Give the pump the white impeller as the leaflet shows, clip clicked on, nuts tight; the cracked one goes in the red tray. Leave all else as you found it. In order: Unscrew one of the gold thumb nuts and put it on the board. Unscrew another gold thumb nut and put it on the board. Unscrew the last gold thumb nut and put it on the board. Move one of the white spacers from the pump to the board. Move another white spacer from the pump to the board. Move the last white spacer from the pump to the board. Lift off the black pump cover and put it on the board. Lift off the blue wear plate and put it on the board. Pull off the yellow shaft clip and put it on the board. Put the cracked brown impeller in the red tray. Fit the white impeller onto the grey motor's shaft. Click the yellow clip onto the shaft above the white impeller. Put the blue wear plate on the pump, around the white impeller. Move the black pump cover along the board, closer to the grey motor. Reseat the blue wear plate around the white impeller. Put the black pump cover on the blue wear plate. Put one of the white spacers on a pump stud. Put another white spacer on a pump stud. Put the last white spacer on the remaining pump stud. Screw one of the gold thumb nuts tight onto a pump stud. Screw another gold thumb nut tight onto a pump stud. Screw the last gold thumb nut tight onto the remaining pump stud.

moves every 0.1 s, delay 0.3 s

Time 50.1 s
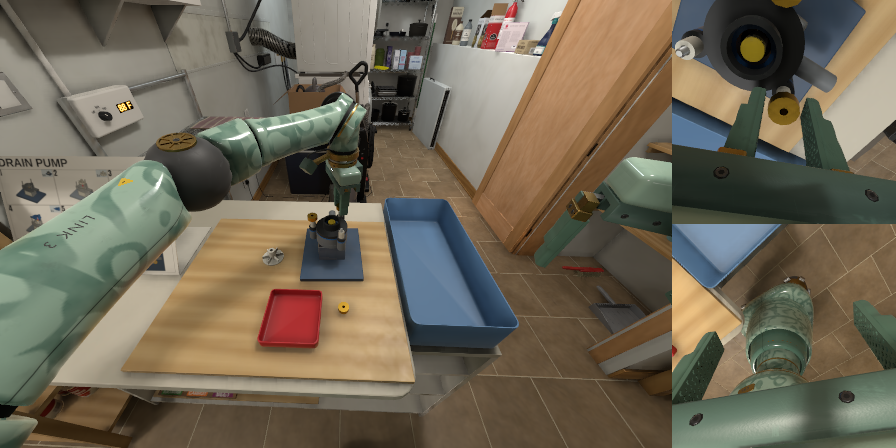C541 R579553293500600500588501453110e631514244 L505585370500600500491500600031e456531317

L500499500500561501500
L500499499500561501500
L500500499499561501500
L500500499499561500500
L500499500500561500500
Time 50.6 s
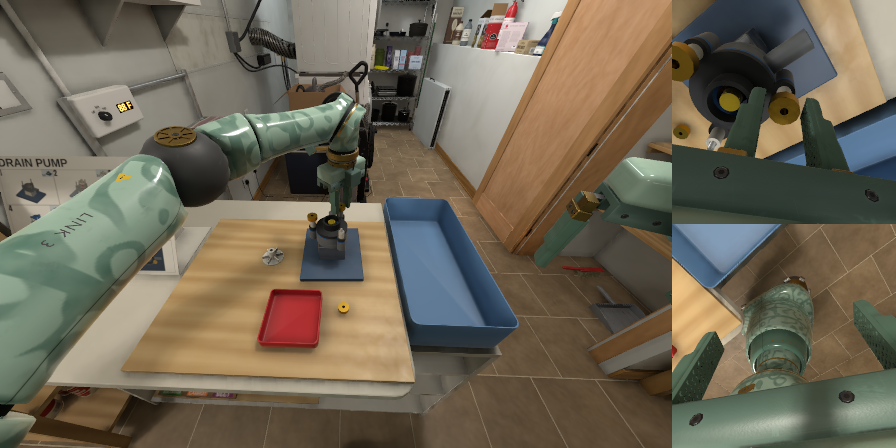C541 R579553293500600500588501453110e631514244 L505585370500600500580500561031e456530316

L499499500500561501500
L500499500499561501500
L500499500499561501500
L500499499500561500500
L499500499500561500500
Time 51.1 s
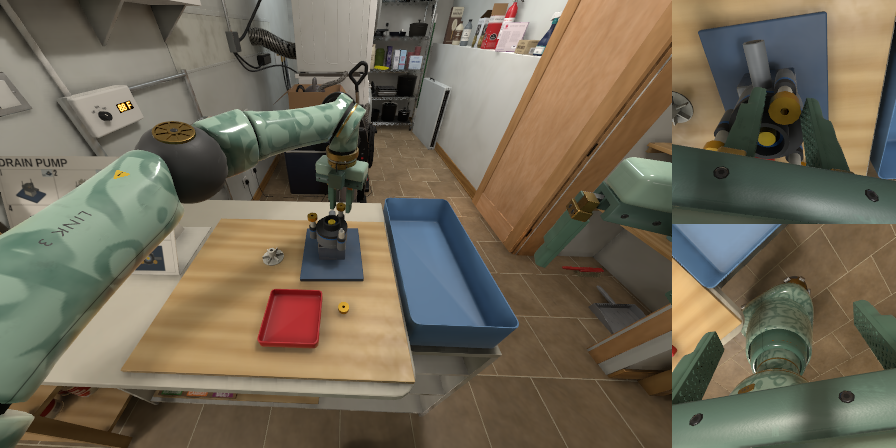C541 R579553293500600500588501453110e631514244 L505586370499600500583500445031e457528316

L499500500499560501500
L500499500499560501500
L501499499499561501500
L499499499500561501500
L499499500500560501500
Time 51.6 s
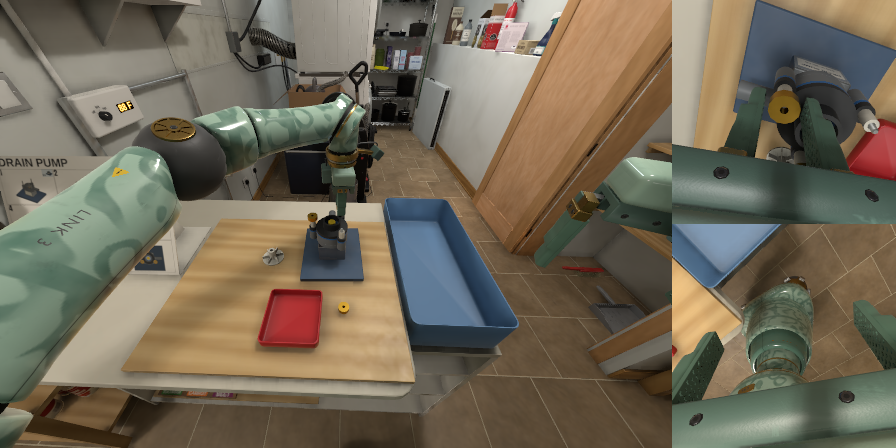C541 R579553293500600500588501453110e631514244 L505586370500600500487500401031e457527316

L500499500499553501500
L500500499499544501487
L500500499500527500500
L499499499500510500500
hold
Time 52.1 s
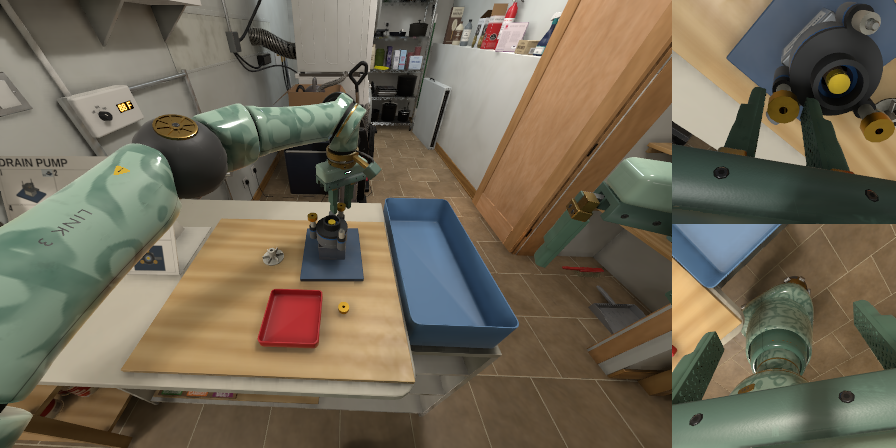C541 R579553293500600500588501453110e631514244 L505585370499600500408499462031e457526316

L499499499500499500495
L499499500500487500500
L499499500500472500500
L499499500500457499500
L499499499501445499500
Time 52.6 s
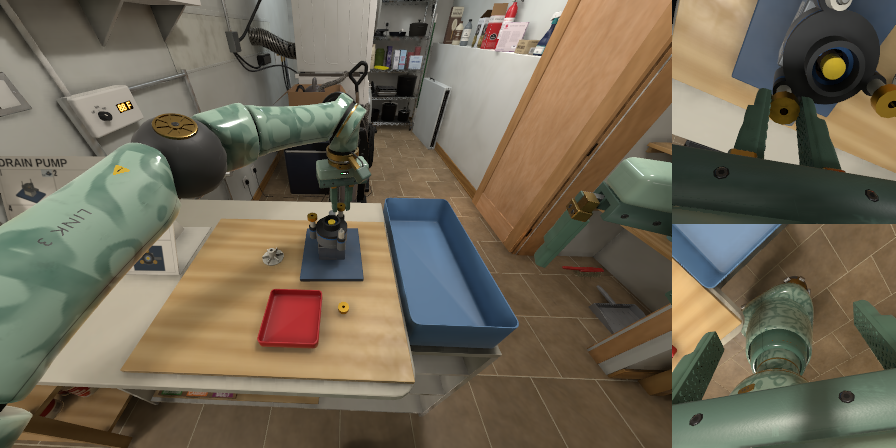C541 R579553293500600500588501453110e631514244 L505585370500600500403500477022e457526316

L499499499501440499500
L499499500501439499500
L499499500501439499500
L499499500501439499500
L499499500501439499500
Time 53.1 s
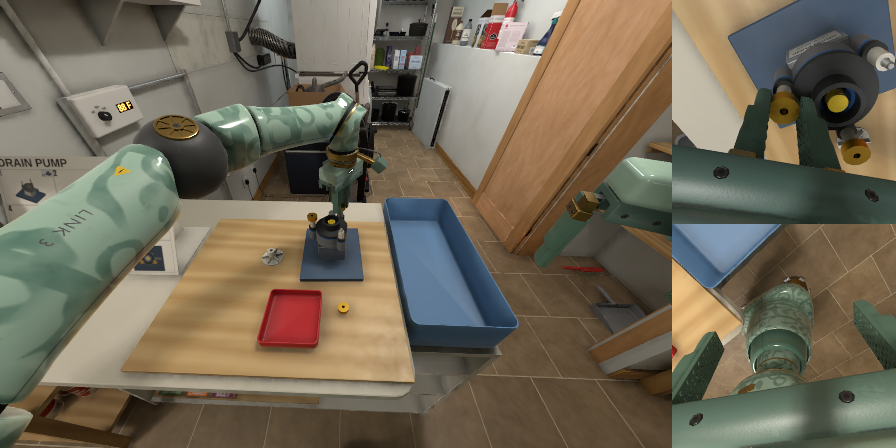C541 R579553293500600500588501453110e631514244 L505585369499600500449499414022e457526316

L499499500502438499500
L499499499502438500500e496506502
L499499499501439500500
L499499499501439499500
L499499499501439499500
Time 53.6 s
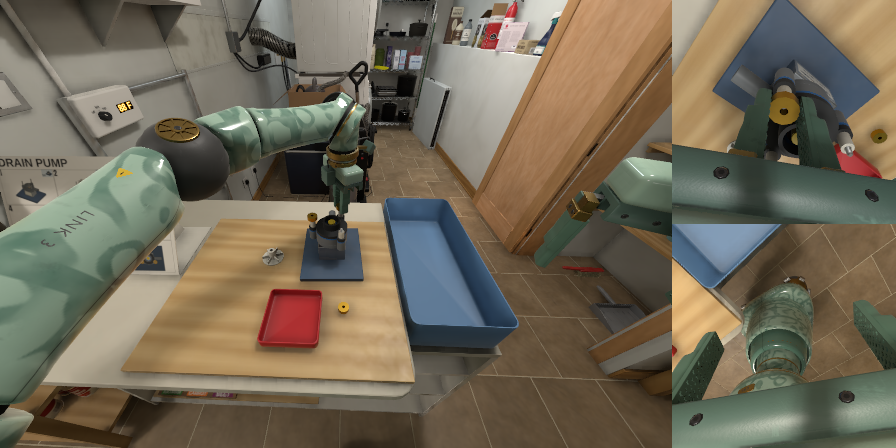C541 R579553293500600500588501453110e631514244 L505585370500600499556500417022e457527316

L499499499501439499500
L499499499501439499500
L499499499501439499500
L499499499500438499500
L499499499500438499500
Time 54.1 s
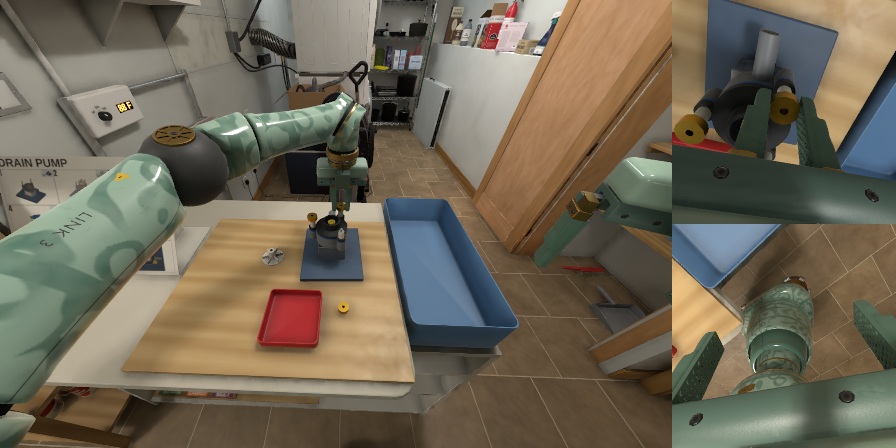C541 R579553293500600500588501453110e631514244 L505585370500600500597500525022e456530316

L499499499501439499500
L499499499501439499500
L499499499501439499500
L499499499501439499500
L499499499501440499500
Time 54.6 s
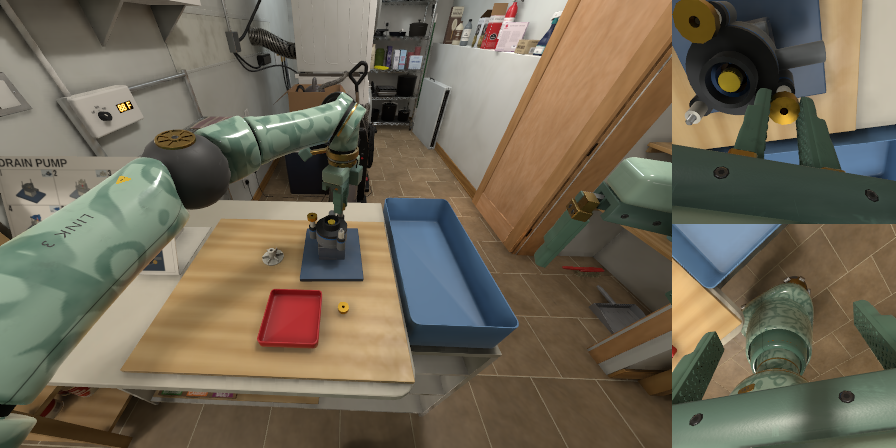C541 R579553293500600500588501453110e631514244 L505585370500600500519500598022e456531316

L499499499501447499500
L499499499501456500500
L499500499500473500500
L499500499500489500500
hold
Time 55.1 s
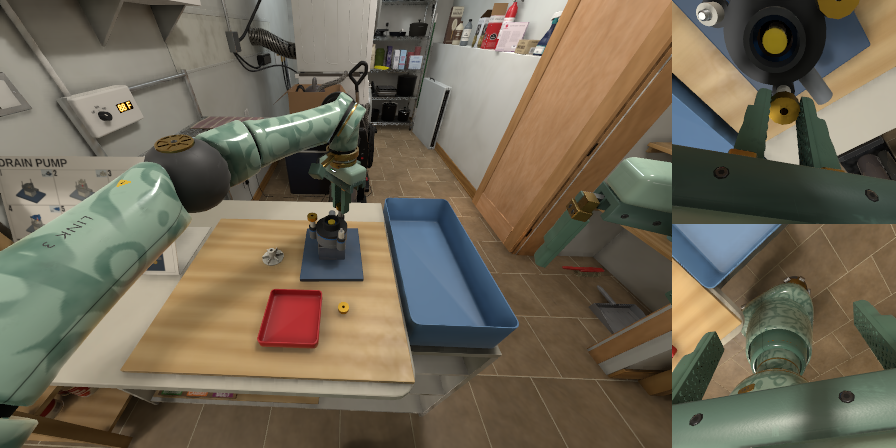C541 R579553293500600500588501453110e631514244 L505585370500600500425500566022e456533317

hold
L499500499500501500510
L499500499500501500509
hold
L500499500500513500500
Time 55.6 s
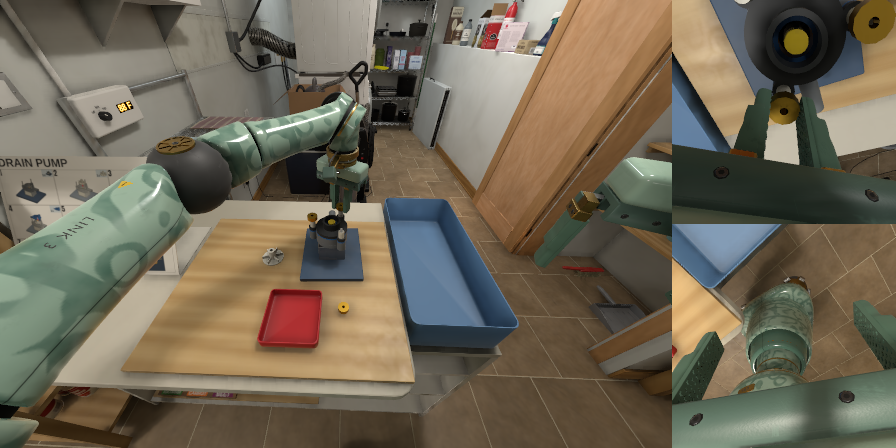C541 R579553293500600500588501453110e631514244 L505585370500600500415500552022e456533317

L501499500500528500500
L501499500500543500500
L500499499500554501500
L500499499499560501500
L500499500499561501500
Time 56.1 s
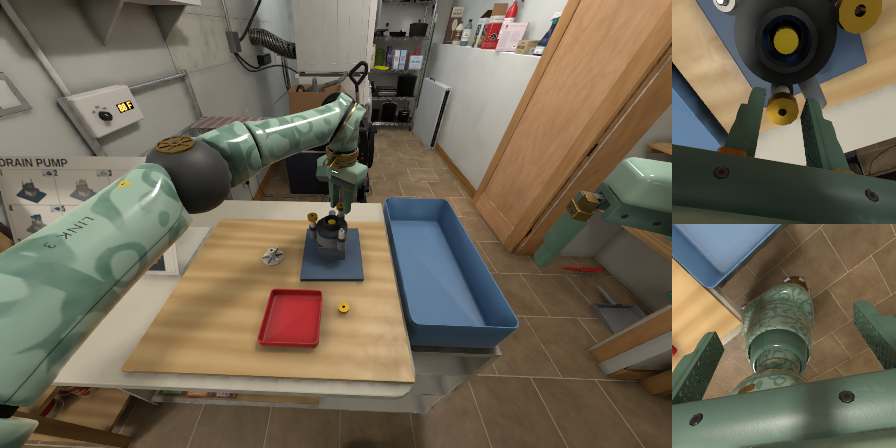C541 R579553293500600500588501453110e631514244 L505585370500600500427500568031e456533317

L500499500500561501500
L500499500500561501500
L499499499499561501500
L500499499499561500500
L500499500499561500500
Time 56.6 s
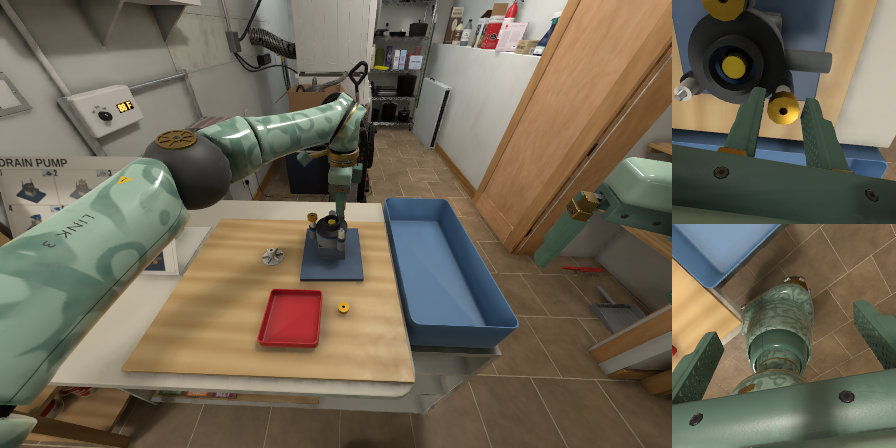C541 R579553293500600500588501453110e631514244 L505585370500600500524500597031e456531316

L500500500500561501500
L500500499500561501500
L499499500500561501500
L499499500499561501500
L500499499499561501500
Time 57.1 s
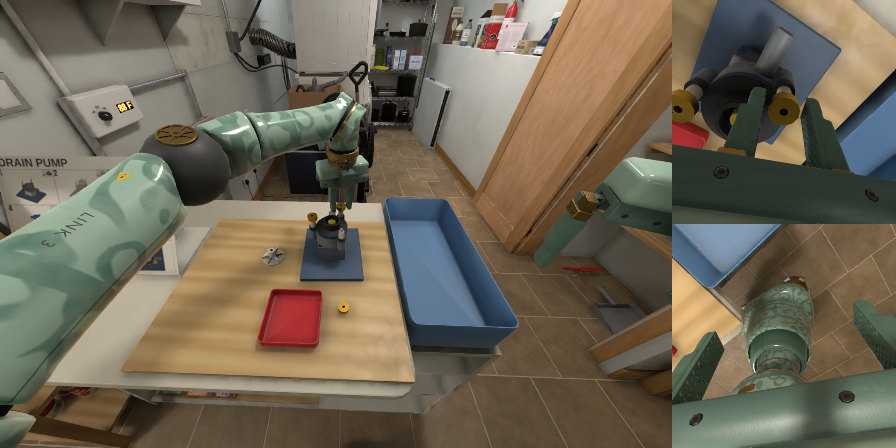C541 R579553293500600500588501453110e631514244 L505585370500600500600500509031e457529316

L500499499499561500500
L500499500499561500500
L500499500499561501500
L500500500500561501500
L500499499500561500500
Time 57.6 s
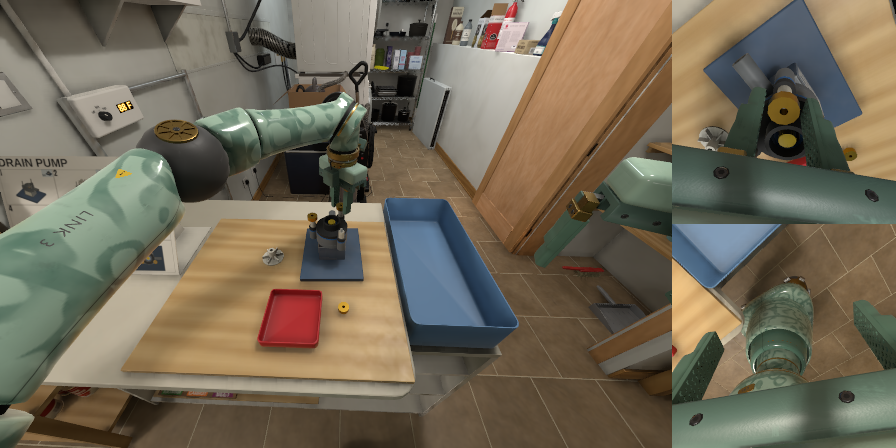C541 R579553293500600500588501453110e631514244 L505585370500600500551500414031e457528316

L499499499499560500500
L499499500499560501500
L500500500500560501500
L500499499500554501500
L499499499499544501487
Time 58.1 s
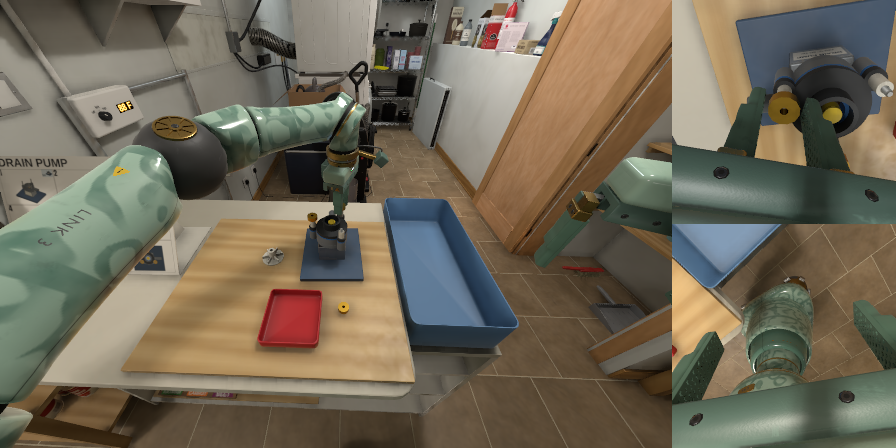C541 R579553293500600500588501453110e631514244 L505585370500600500445500416031e457527316

L500499499499526500500
L500500499500510500500
hold
L500500499500499500495
L500500499500487500500
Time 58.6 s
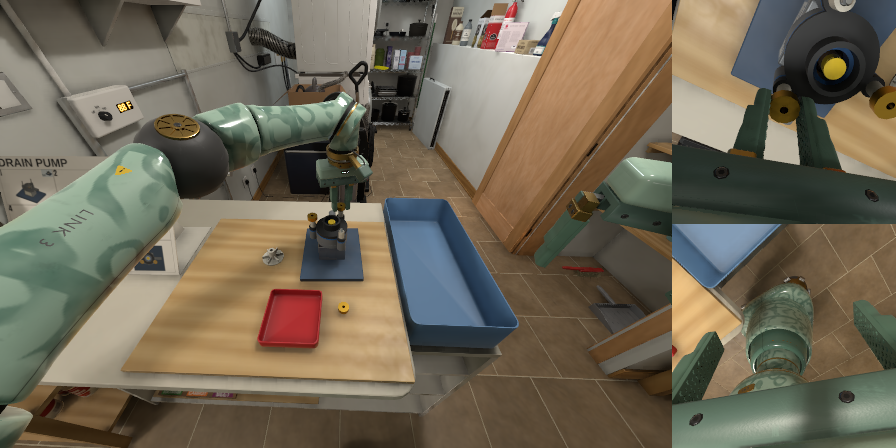C541 R579553293500600500588501453110e631514244 L505585370500600500403500477022e457526316

L500500499500472500500
L500500499500457499500
L500500499501446499500
L500500499501440499500
L500500500501439499500
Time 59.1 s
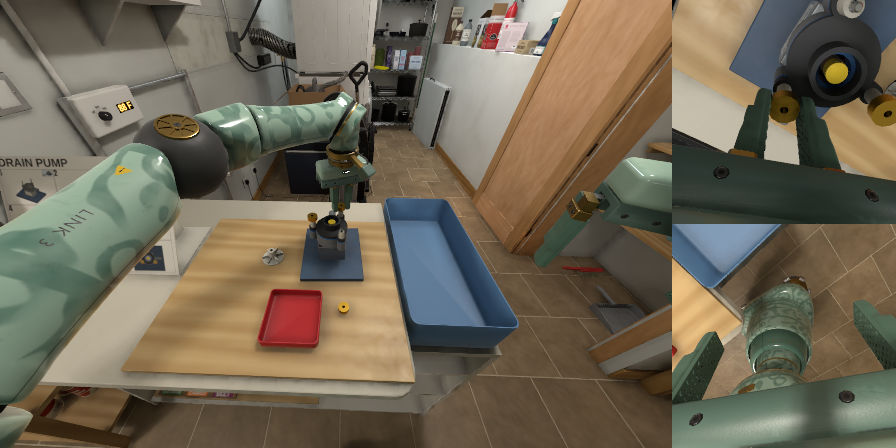C541 R579553293500600500588501453110e631514244 L505585370500600500409500459022e458526316

L500500500501439499500
L500500500501439499500
L500500500502439499500
L500500500502439499500
L500500500502439499500
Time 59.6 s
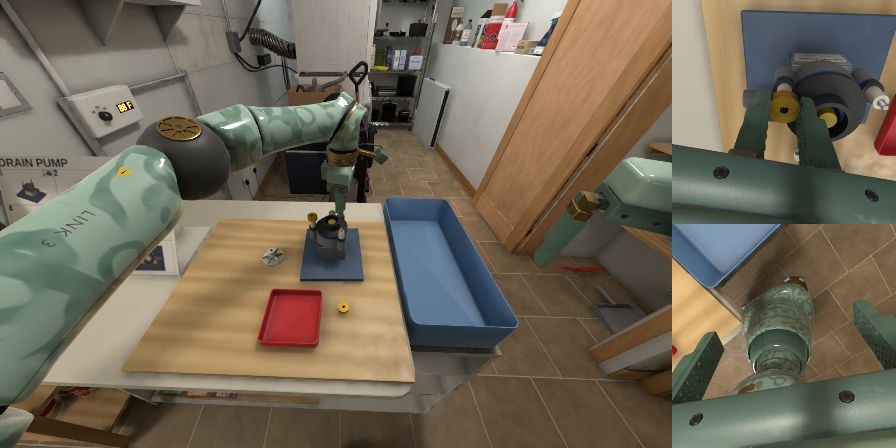C541 R579553293500600500588501453110e631514244 L505585370499600499503499400022e458527316

L500500500501439499500
L500500501501439499500e499506501
L500500501501439499500
L500500501501439499500
L500500501501439499500
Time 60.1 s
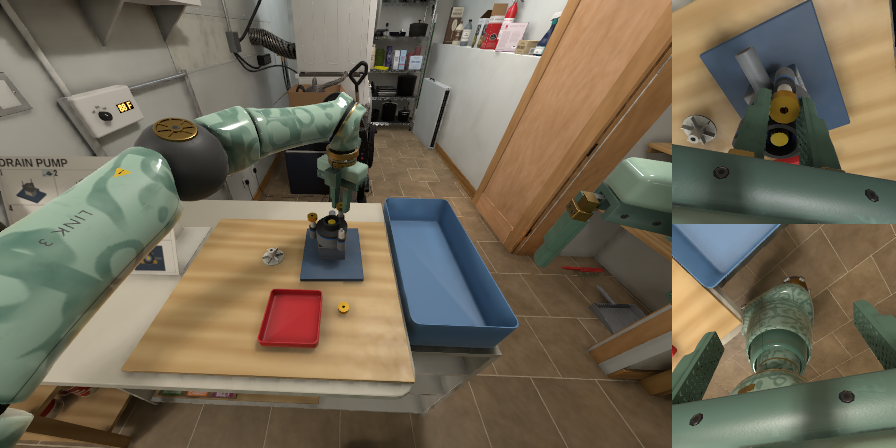C541 R579553293500600501588501453110e631514244 L505585370500600500591500459022e457528316

L500500501501439499500
L499500501501439499500
L499500500501439499500
L499500500501438499500
L499500500501438499500
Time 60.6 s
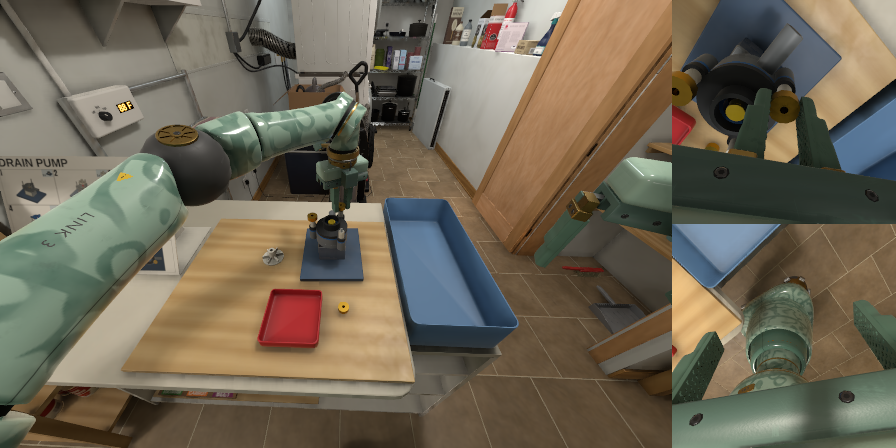C541 R579553293500600501588501453110e631514244 L505585370500600499577501564022e457530316

L499500500501439500500
L499500500501439500500
L499500500501440499500
L499500500501447499500
L499500499501457500500
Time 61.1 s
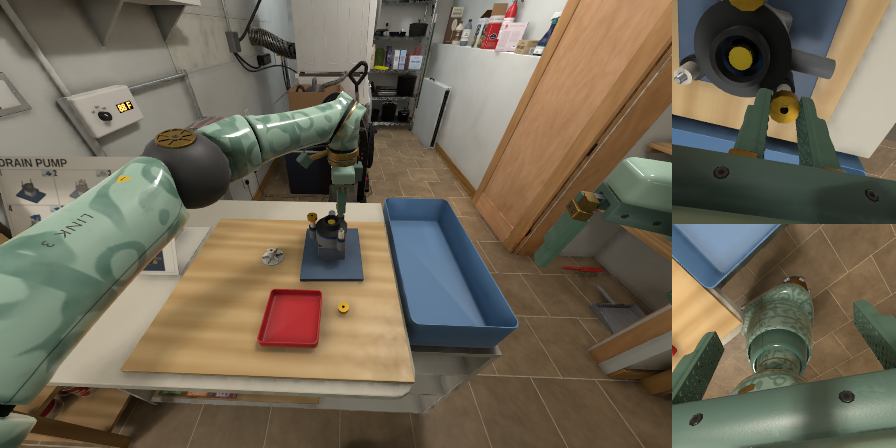C541 R579553293500600500588501453110e631514244 L505585370500600499486501599022e457531316

L499500499501473500500
L499500499500489500500
hold
hold
L499500499500500500510
